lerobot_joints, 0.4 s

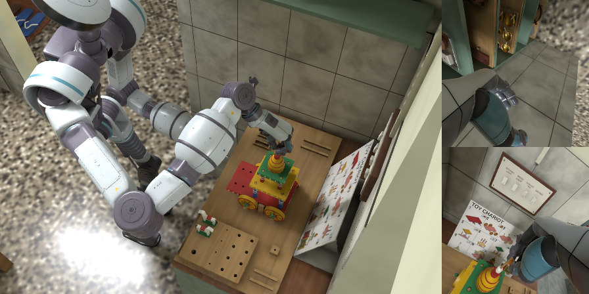R joints 95 39 -73 112 51 -96 75, 703 -95 1251, 7 -1 -100, 98 -17 7, 0, tips 21 49 152, 33 66 154, 9 68 154. L joints -4 2 -17 107 132 100 156, 332 275 711, -44 83 -34, -71 -9 70, 56, tips 22 -19 153, 30 -96 155, 6 -96 154. Torso joints 557. Base. Camera 834 -949 2585, -19 50 -84, 95 31 -3
{"right_j1.pos": 95.4, "right_j2.pos": 39.3, "right_j3.pos": -72.8, "right_j4.pos": 111.7, "right_j5.pos": 51.4, "right_j6.pos": -96.2, "right_j7.pos": 74.5, "right_grip.pos": 0, "right_thumb_x.pos": 21.3, "right_thumb_y.pos": 49.4, "right_thumb_z.pos": 152.5, "right_index_x.pos": 33.4, "right_index_y.pos": 65.9, "right_index_z.pos": 154.3, "right_middle_x.pos": 8.8, "right_middle_y.pos": 67.7, "right_middle_z.pos": 153.7, "left_j1.pos": -4.0, "left_j2.pos": 2.4, "left_j3.pos": -16.7, "left_j4.pos": 106.6, "left_j5.pos": 132.4, "left_j6.pos": 99.5, "left_j7.pos": 156.3, "left_grip.pos": 47, "left_thumb_x.pos": 21.5, "left_thumb_y.pos": -19.3, "left_thumb_z.pos": 153.4, "left_index_x.pos": 29.6, "left_index_y.pos": -95.7, "left_index_z.pos": 154.9, "left_middle_x.pos": 6.2, "left_middle_y.pos": -96.3, "left_middle_z.pos": 154.5, "t1.pos": 556.6, "forward.pos": 0.0, "left.pos": 0.0, "turn_left.pos": 0.0}

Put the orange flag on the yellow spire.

{"right_j1.pos": 94.6, "right_j2.pos": 39.4, "right_j3.pos": -73.0, "right_j4.pos": 111.9, "right_j5.pos": 50.7, "right_j6.pos": -95.7, "right_j7.pos": 74.8, "right_grip.pos": 0, "right_thumb_x.pos": 22.5, "right_thumb_y.pos": 65.4, "right_thumb_z.pos": 146.5, "right_index_x.pos": 32.3, "right_index_y.pos": 58.4, "right_index_z.pos": 151.3, "right_middle_x.pos": 8.1, "right_middle_y.pos": 59.8, "right_middle_z.pos": 149.8, "left_j1.pos": -4.0, "left_j2.pos": 2.4, "left_j3.pos": -16.7, "left_j4.pos": 106.6, "left_j5.pos": 132.4, "left_j6.pos": 99.5, "left_j7.pos": 156.3, "left_grip.pos": 47, "left_thumb_x.pos": 21.6, "left_thumb_y.pos": -19.5, "left_thumb_z.pos": 153.4, "left_index_x.pos": 29.6, "left_index_y.pos": -95.8, "left_index_z.pos": 154.8, "left_middle_x.pos": 6.2, "left_middle_y.pos": -96.4, "left_middle_z.pos": 154.5, "t1.pos": 556.6, "forward.pos": 0.0, "left.pos": 0.0, "turn_left.pos": 0.0}
